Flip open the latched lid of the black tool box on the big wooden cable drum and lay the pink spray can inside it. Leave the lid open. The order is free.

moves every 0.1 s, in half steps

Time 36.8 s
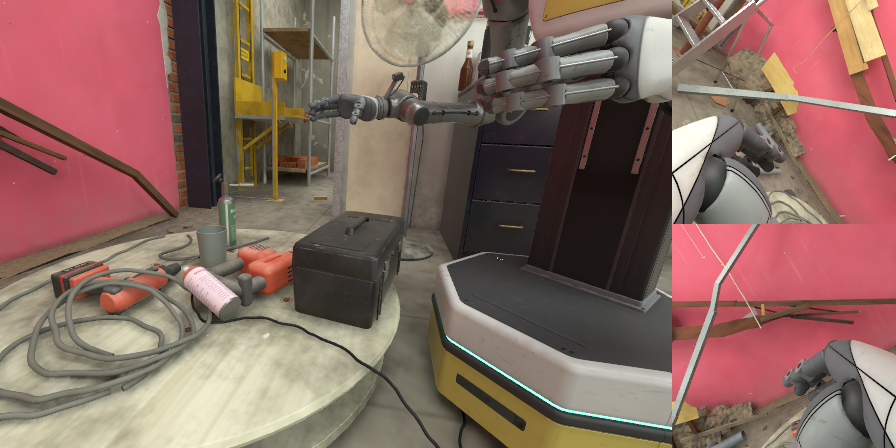C515 R501487465451536420413483546104t509490633i525612635m507613635r489613631e633472511 L550485343425521563563493577104t509510633i525388635m507387635r489387631e689494330

R500498500
Li499500500m500502500
Li497500500m499521498r499511501
Li494500500m498547484r499545493
Li493500500m500559458r500564468
Lm501543454r501555443
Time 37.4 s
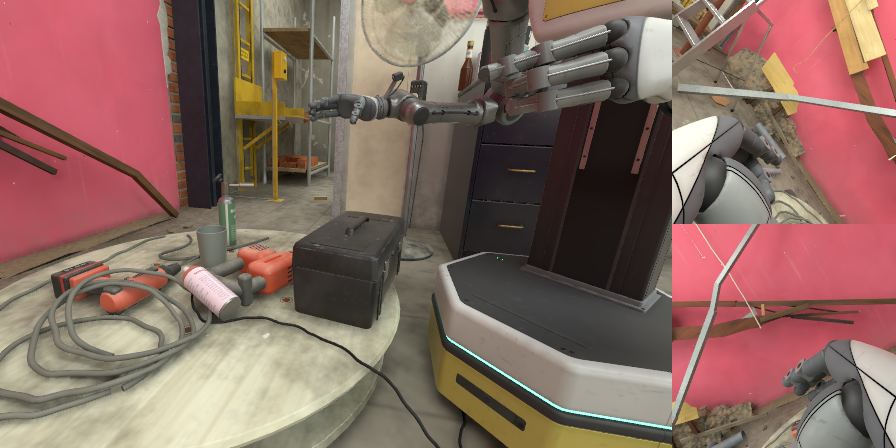C515 R501487465451535420413483546104t509490633i525612635m507613635r489613631e633472511 L550485343425521563563493577078t509510633i518387634m505444608r487443613e689494330

Li497500500m502519466r502526449
hold
Lm500502493
Lm500500495r500500497
R496498497502498498500t501503501i500497501m500496500r500496500 L500496508493506503500
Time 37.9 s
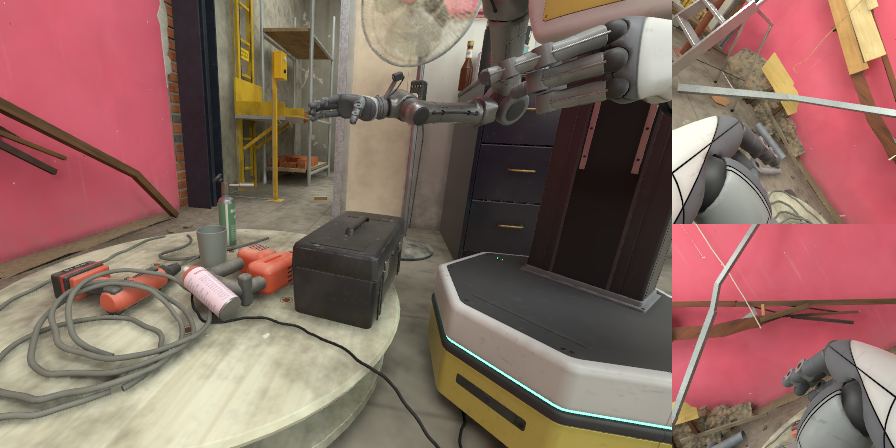C515 R501487465451536420413483546104t509490633i525612635m507613635r489613631e633472511 L550485343425521563563493577073t509510633i516388634m506453581r489457572e689494330

R487498495509496494500t501505501i500495501m500495500r500495500 L497494522480514508500
R477498493512494492500m500495500r500495500 L495494534473522513500
R473498492514492491500t501504500i500497500m500495500r500495500 L494496538471524512500
R471498490514492491500t501503499i500497499m500495500r500495500 L496494536469524512500
R470498489514492491500t501503500m500495500r500495500 L496496536469522512500
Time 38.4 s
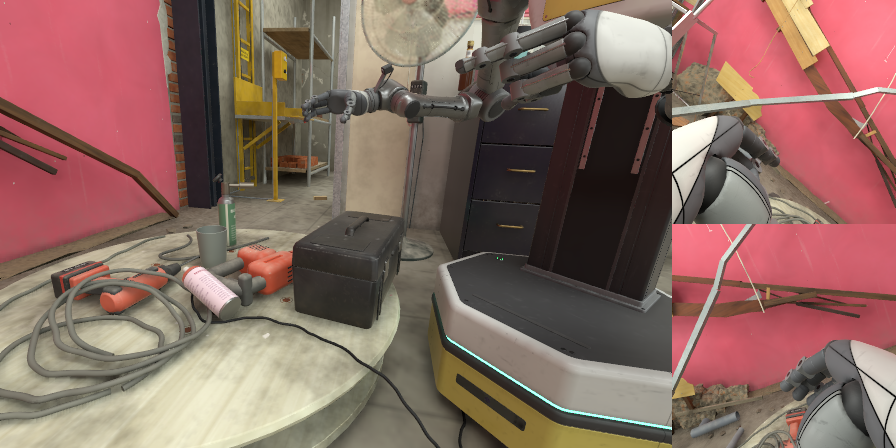C515 R496488463458546422409484539093t510497634i525606636m506605635r489605631e623469520 L549484351434530569575515565074t509510633i516388634m506453581r489457571e686492320

R466500489512492490500t501504500i500497500m500495500r500495500 L496496536470522514500
R462502488512492490500t501505500i500495500m500495500r500495500 L497496534470522514500
R460504485512492490500i500495500m500495500r500495500 L497498534470524514500
R460504485514492491500t501504500i500496500m500495500r500495500 L497498532470524514500
R468500487514492491500t501505500i500495500m500495500r500495500 L498500530470522514500
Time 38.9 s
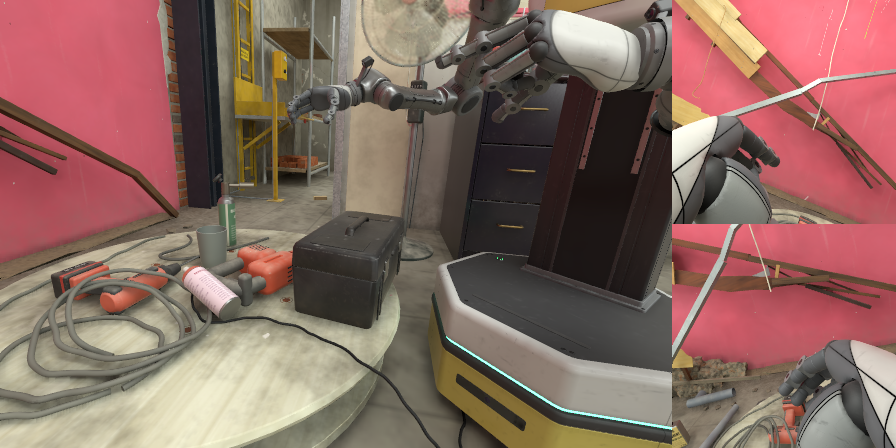C515 R485489460470559425405489530078t511503634i525599635m506597635r489597631e605465529 L548485361445543571582542539074t509510633i516388634m506453581r489457571e679489309

R478496489514494491500t501505500i500495500m500495500r500495500 L500500531470522514500
R486494491514494493500t501505500m500495500r500495500 L502500531470522516500
R488492491514494493500t501505500i500495500m500495500r500495500 L502500529472522517500
R491490494516494493500t501505500i500495500m500495500r500495500 L502504531472522517500
R493490494516494491500t501505500i500495500m500495500r500495500 L503504535472522517500
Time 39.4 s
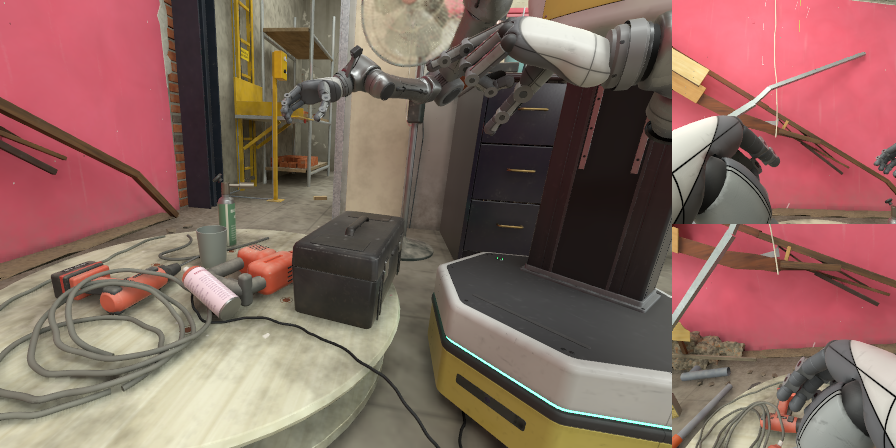C515 R482489458478570432403493524063t512511634i525591635m506589635r489589631e591457536 L549486370451554568580560510074t509510633i516388634m506453581r489457571e671485300

R495490495516494491500t501505500i500495500m500495500r500495500e450450526 L503502542472522519500
R495490495514492493500t501504500i500495500m500495500r500495500 L503504544472522519500
R497492495514492493500t501504500i500495500m500495500r500495500 L502504547472522519500
R497494495514494493500t501504500i500495500m500495500r500495500 L504504550472522519500
R497496495516494491500t501504500i500495500m500495500r500495500 L503504552472522519500
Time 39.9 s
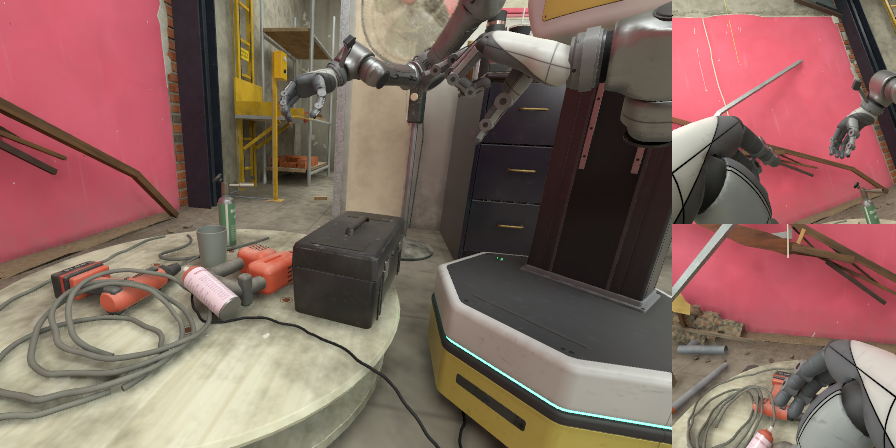C515 R480488457488580441402497517049t513518634i525583635m506581635r489581631e579445541 L549488381453563562567571479074t509510633i516388634m506453581r489457571e659481294

R499498496516494493500t501504500i500495500m500495500r500495500 L503504552472522519500
R499500496514494493500t501504500i500495500m500495500r500495500 L505504552472522519500
R499500496514494493500i500495500m500495500r500495500 L507504555474522519500
R497500495516492491500t500503501i500495500m500495500r500495500 L505504556474522519500
R499502496516492491500t501503501i500495500m500495500r500495500 L505504556474522519500
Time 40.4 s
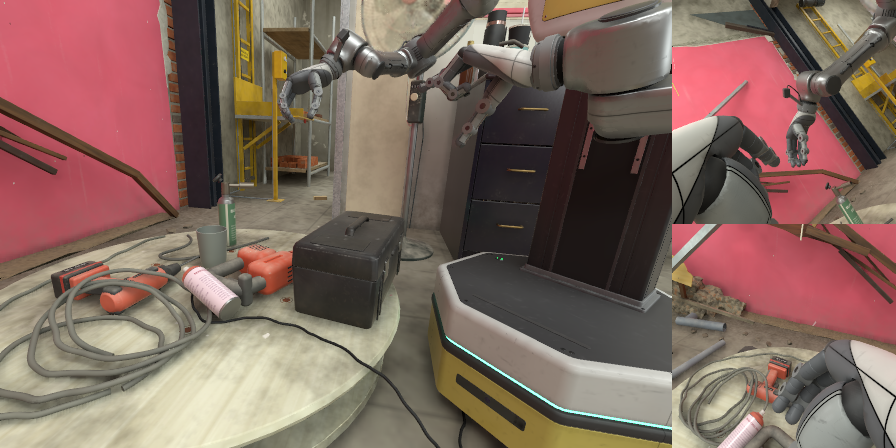C515 R480489456496587450401502512037t514522634i525576635m506574635r489574631e568435543 L550490394453569555550572453074t509510633i516388634m506453581r489457571e643477290

R498502498516494493500t501504500i500495500m500495500r500495500 L505506552474522519500
R498502498514494493500t501506500i500495500m500495500r500495500 L506506550474522517500e405456486
R499502496514494493500t501506500i500495500m500495500r500495500 L505506546472524517500e400448487
R499504496514494491500i500495500m500495500r500495500 L503508544472524519500e403448494
R501504496516494491500t501505500i500495500m500495500r500495500 L504510540474522519500e410448501
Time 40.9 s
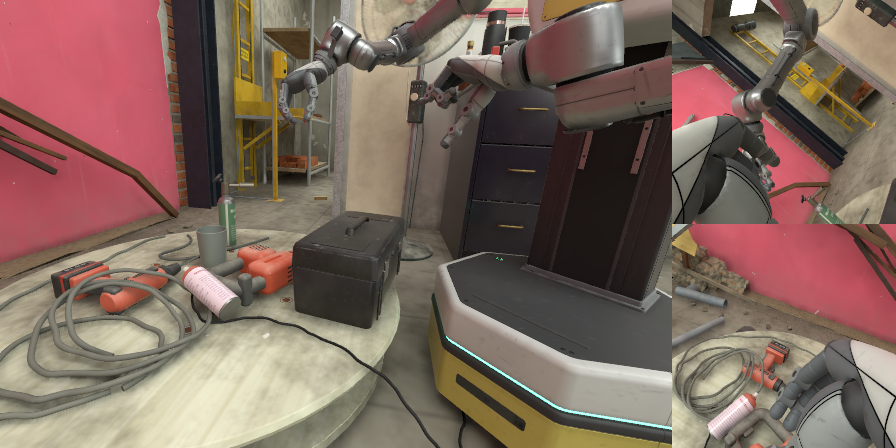C515 R480491456506593464401509507021t515530634i525568636m506566635r489566631e558426542 L550493408451574546524563426074t509510633i516388634m506453581r489457571e620467288

R501504496516494493500t501505500i500495500m500495500r500495500 L505510536474522519500e409444505
R500506498516494493500t501505500i500494500m500495500r500496500 L506512532472522519500
R498506498514492493500t501505500i500495500e458462487 L506514530472522519500
R498506498514492491500t501505500 L504514528474522519500
R501506496514494493500t501505500 L503516523474524519500
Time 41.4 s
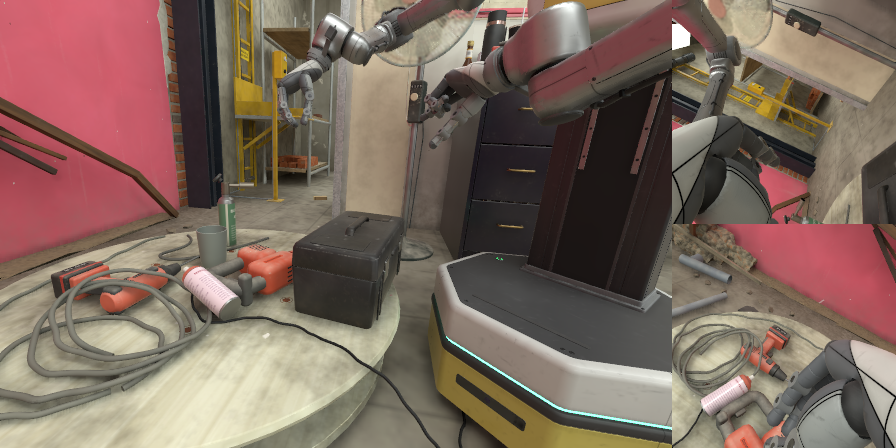C515 R479493456514596475401515502008t516536634i525561636m506560635r489561631e547417539 L551496415446575539502547412074t509510633i516388634m506453581r489457571e598453291

R501506496516494493500t500503499i500498499 L502518519472522519500
R500506498516494493500t501509497i499494498m500497499 L505518517472522519500
R498506498514494491500t500501500i500499500m500500499 L505520513474522519500
R500506498514494491500t500506499i500497499m500498499 L504522509474522519500
R500504498511494494500t500509497i499496498m500498499 L504518503479516514500
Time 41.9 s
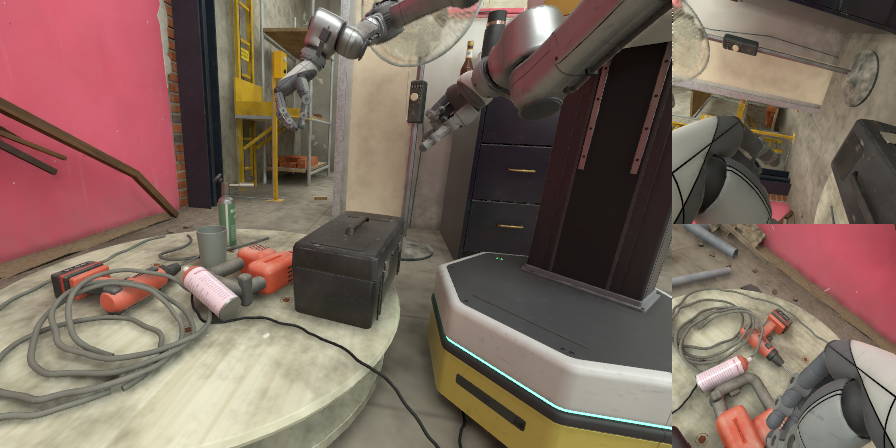C515 R479496456522597489402522500000t517542633i524558635m506559634r489561631e539413534 L551502418440573532477522405074t509510633i516388634m506453581r489457571e581438299

Rt500498501i501502501m500501501 L502508500489508506500
hold
Ri501503501
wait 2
L502498500
R504496499 L504496501
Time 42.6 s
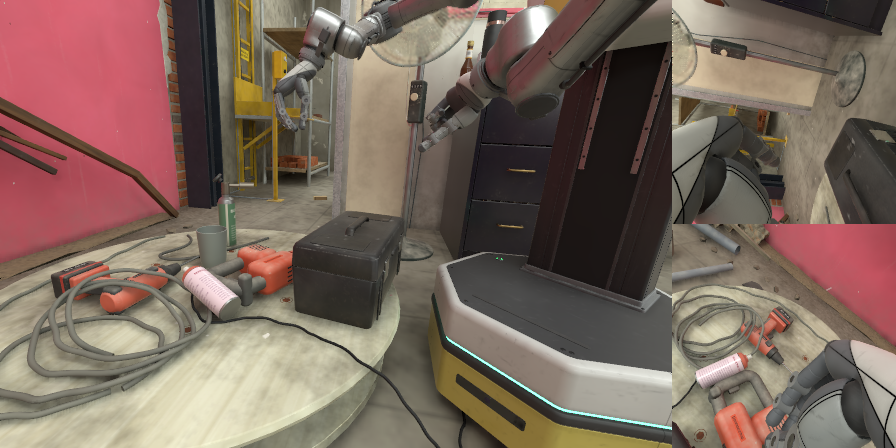C515 R479496456523597492403523499003t517541634i525560635m506560635r489561631e537413534 L551503418439574530473517405074t509510633i516388634m506453581r489457571e578434301

hold
hold
hold
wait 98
R502502500 L502504500
R502514500e496514497 L502516500e500516502
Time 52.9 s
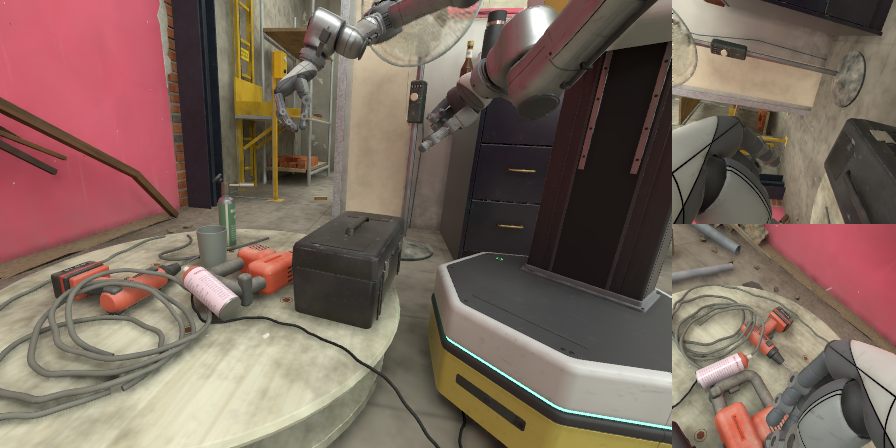C515 R480496456523597492403523499003t517541634i525560635m506560635r489561631e538413534 L551503418439574530473517405074t509510633i516388634m506453581r489457571e578434301

R502528500e496528497 L502528500e498528502
R502540500e498544500 L500540500e500542500
R502548500e500556498 L500550500e504554499
R502550500e500556498 L502552498e504554499
R502548498e498554498 L502548498e502550500
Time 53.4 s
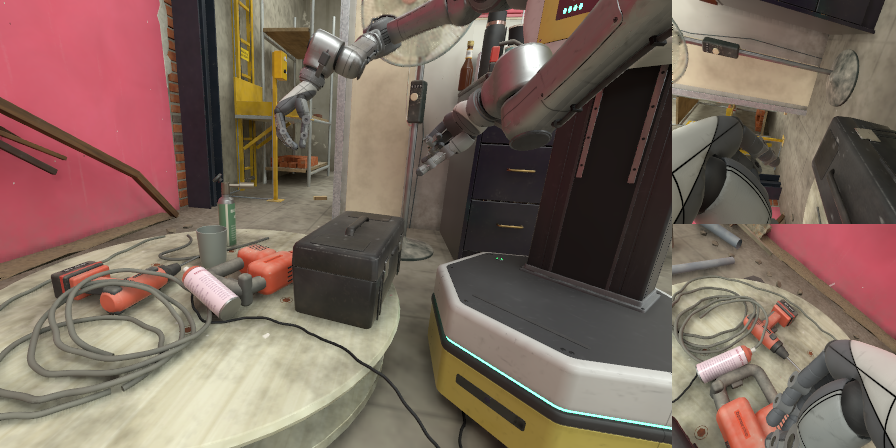C515 R480507456523597492403523499003t517541634i525560635m506560635r489561631e538424533 L551514419439574530473517405074t509510633i516388634m506453581r489457571e579445301

R502542498e498548498 L500544500e500544500
R502538500e498544500 L500540500e500542500
R502538500e498542500 L502538500e500542500
R502540500e498544500 L502540498e500542500
R502538500e498542500 L502538500e498540500
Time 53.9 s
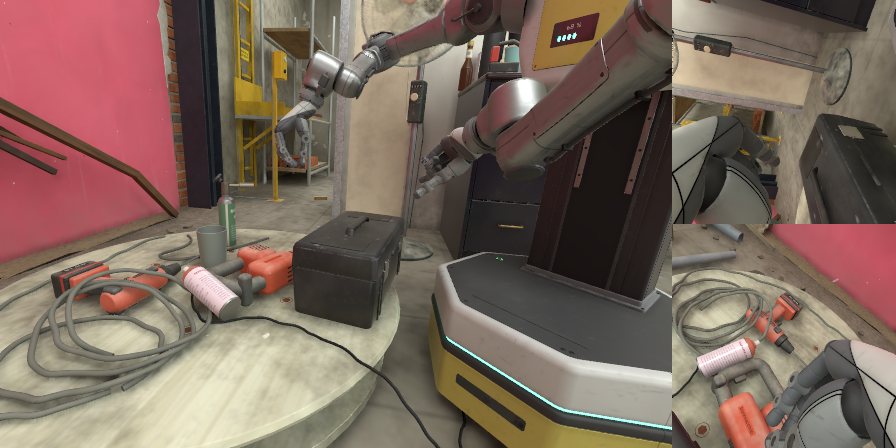C515 R480519456523597492403523499003t517541634i525560635m506560635r489561631e537435533 L551526418439574530473517405074t509510633i516388634m506453581r489457571e579456301

R502540500e498546500 L500542500e498542500
R502542500e498548500 L502544500e500546500
R500542500e498548500 L502544498e500546500
R500542500e498548500 L502542500e500546500
R502542498e498548500 L500542500e500544500
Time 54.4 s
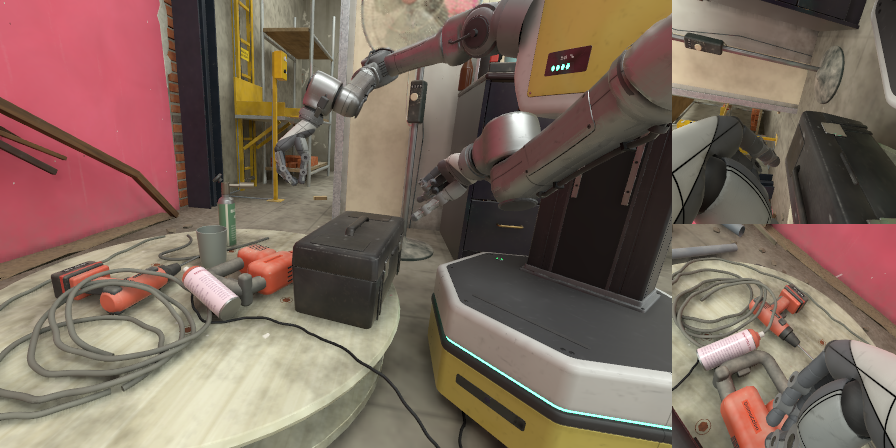C515 R480531456523597492403523499003t517541634i525560635m506560635r489561631e537447533 L551538419439574530473517405074t509510633i516388634m506453581r489457571e578468301

R502536498e498540500 L500536500e498538500
R502524500e498528500 L502526498e494526499
L502512500
R502500500 L502502500
hold
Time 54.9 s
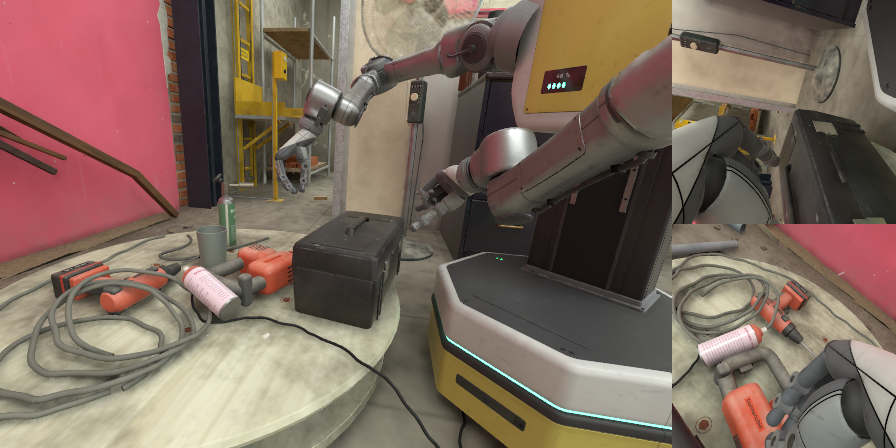C515 R480535456523597492403523499003t517541634i525560635m506560635r489561631e537452534 L551542418439574530473517405074t509510633i516388634m506453581r489457571e577473301

hold
hold
hold
hold
hold
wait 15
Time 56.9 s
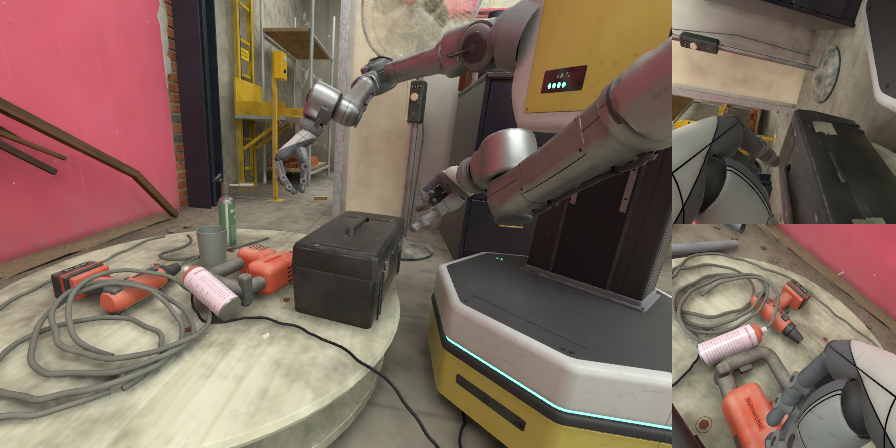C515 R480536456523597492403523499003t517541634i525560635m506560635r489561631e537452534 L551543418439574530473517405074t509510633i516388634m506453581r489457571e578473301

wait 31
R501538496498502491500 L500536518502502500500
R502580492495502485500 L499574535504506503500
R500604490492500480500 L499596545504506503500
R502600490492500480500 L499592545504506503500
R502600490492500480500 L501592545504506503500
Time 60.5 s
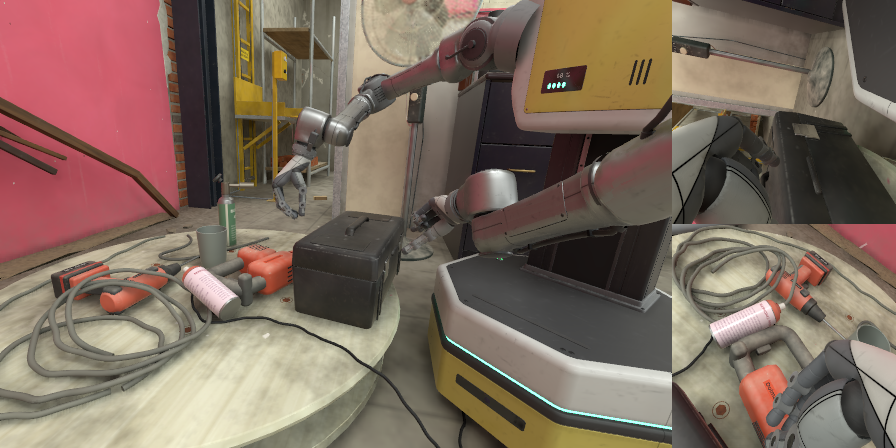C515 R480554454535593487407536498003t517541634i525560635m506560635r489561631e536468530 L551560427440572534469519407074t509510633i516388634m506453581r489457571e585495308

R502600490494500482500 L497592542504506503500
R508590489495502485500 L493584542504504503500
R517576487495502487500 L486570538504504503500
R523550488 L480544528
R527528489 L474520519
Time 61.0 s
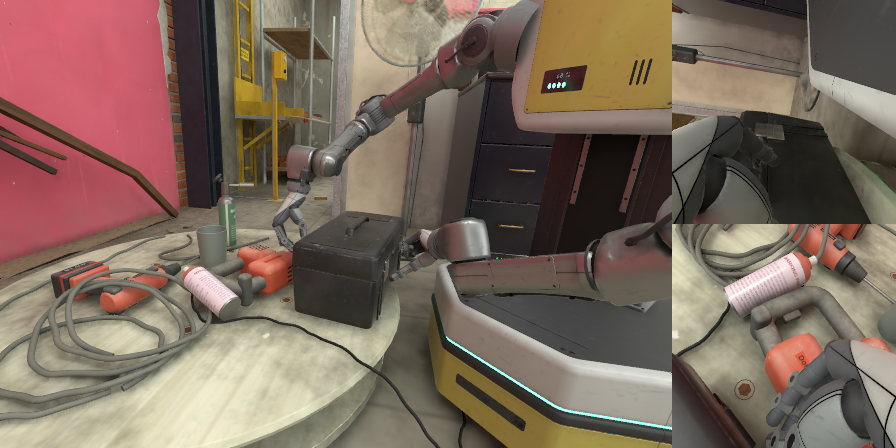C515 R483575451548586482412548496003t517541634i525560635m506560635r489561631e536484523 L548579437440570539465521409074t509510633i516388634m506453581r489457571e602520322

R533514489 L469504512
R533508489 L471498510502500498500
R527508489t499493502 L476494505506500499500
R521510490t497486505 L479494502513502499500
R518512492t496481506 L484492499515506497500t501494502
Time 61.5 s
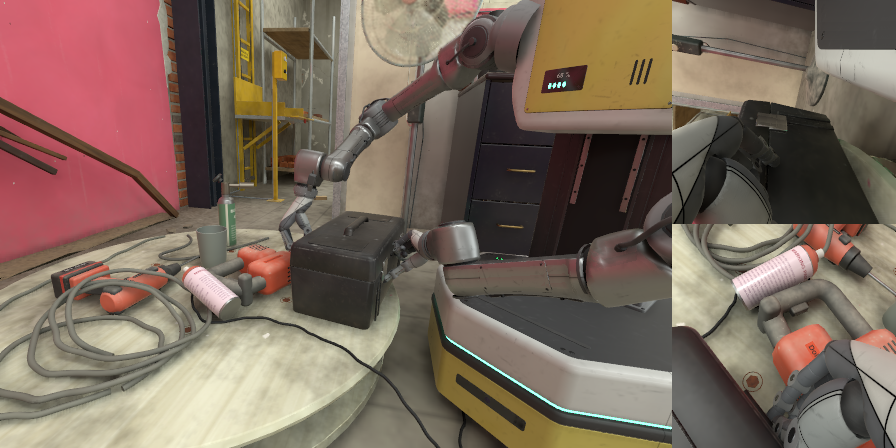C515 R487577450547587482412547497000t520555630i526564636m506560635r489561631e538486524 L544580439440569540468525409079t508516631i518388634m506453581r489457571e605523326

Rt496478506 L484492497517506495500t501492503e540532525
Rt495475507 L486492499517506495500t501490503
Rt495472507 L486490499519506496500t502489504i497499500
Rt494469507 L486488499521506496500t502487504i493499499
Rt494467507 L486486499521506496500t502486505i490497498
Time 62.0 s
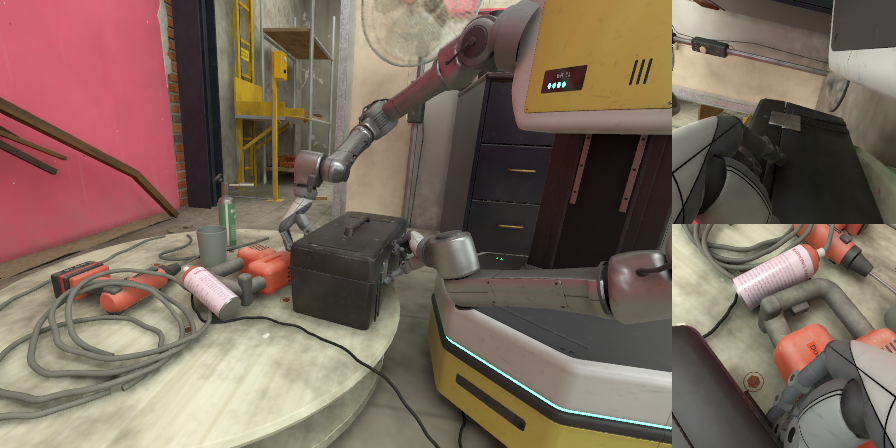C515 R487578449547587482412547497000t519553630i526563636m506560635r489561631e538487524 L544579438443567548469537412079t508517630i525391636m506453581r489457571e614530329

Rt494465507 L485486501517506497500t502485505i488496497
Rt493463506 Lt502484505i486496497
Rt493461506 L487490505t502483505i491497498
Rt493459506 Lt502481505
Rt493459506 Lt503481505i496495498
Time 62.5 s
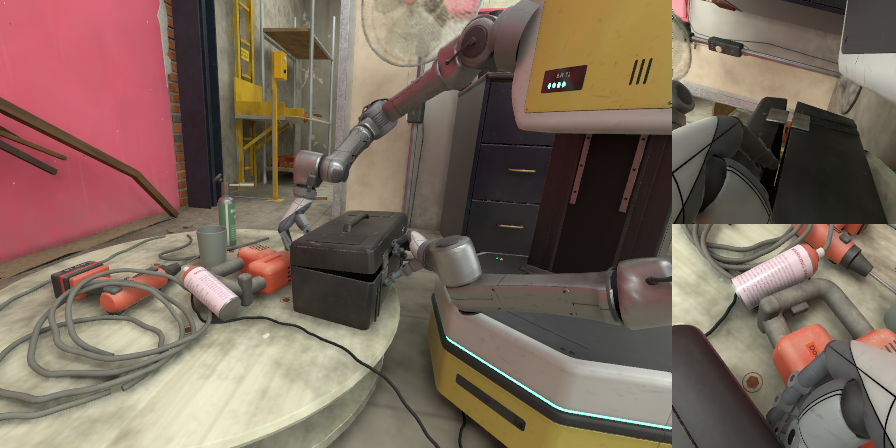C515 R487578450547587482412547497000t519550632i525562636m506560635r489561631e538487524 L544578437444565551472543414077t508514632i514389634m506453581r489457571e618532330

Rt493459505
Lt502482504i499497499
Li500498499
Li500497499
Li500498499
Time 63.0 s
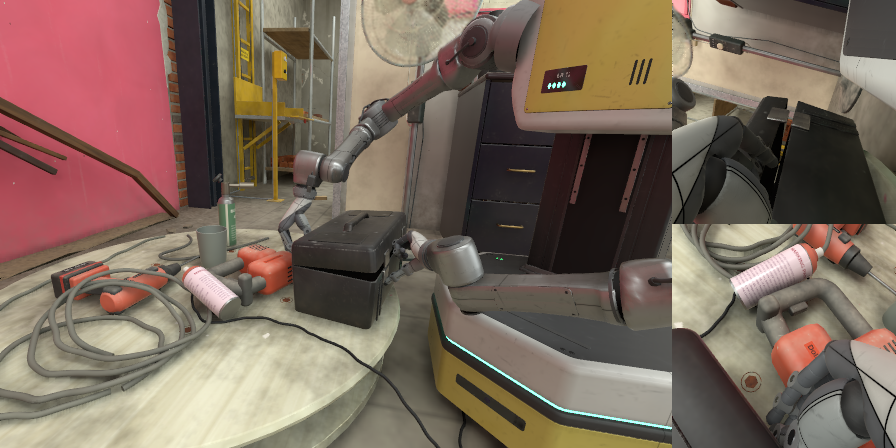C515 R487578450547587483412547497000t518548632i525561636m506560635r489561631e538487524 L544578437444566551474544414072t509508633i514387634m506453581r489457571e618532330

Li500498499
Rt493460504 Li501498499
Lt502487503
hold
L482492508t502488503
Rt493459505 Lt501489503
L484492509t501490502i499499499
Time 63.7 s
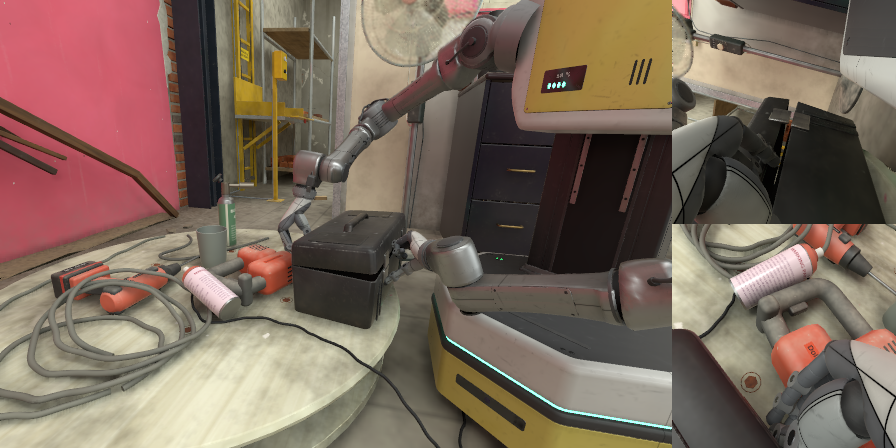C515 R487578450547587483412547497000t518548632i525561636m506560635r489561631e538487524 L544578437445566551473544414071t509508634i517388634m506453581r489457571e618532330

Rt493459504 Li499501500
Lt501490502i499502500
Rt493460503 Li499503501
Rt493461504 Li498504502
L484492507503510505500t502489503i498505502
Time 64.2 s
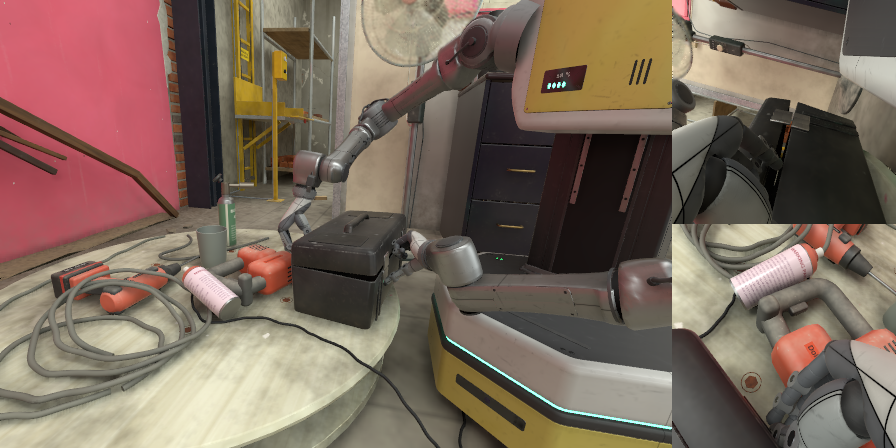C515 R487578450547587483412547497000t518548632i525561636m506560635r489561631e538487524 L544578437445566551472543414071t509510633i518393636m506453581r489457571e618532330

hold
Rt493460505 Li497502500
Li497500499
R502494492502492502500t493459505 L491484502499504506500i497498498
R472474496507482506500t493458505m500501500 L502468492495494505500t502487503
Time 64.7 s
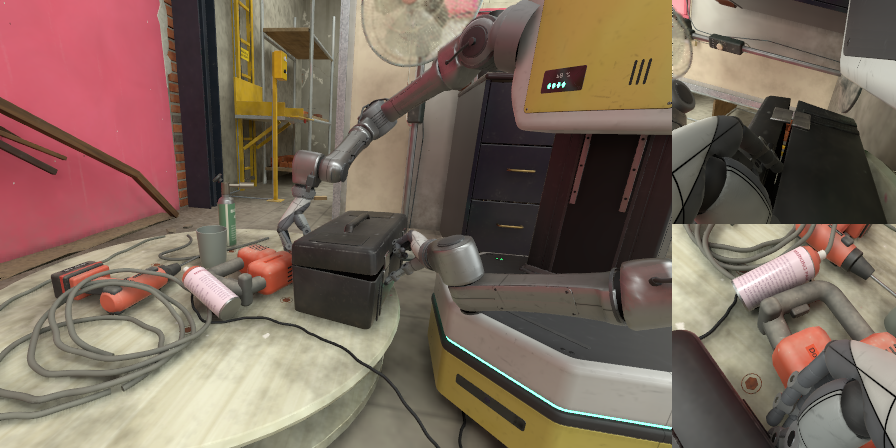C515 R486578450547587484412546496000t518545633i525561636m506560635r489561631e537487523 L544578437444566550473543414069t509509633i517396636m506453581r489457571e618532329

R448456495510472510500t493458502i500504500m500504500r500504500 L506462489495492505500i497497499
R440450492511468515500t495468498i500507500m500508500r500507500 Li497498500
R437452489513466515500i500510500m500510500r500510500 L502490500502502502500t500500501i498500500
R433452486513468515500t502510499i500511500m500511500r500510500 L500496500t499507499
R430450483513468515500t503517499i500512500m500511500r500511500 Lt499509498
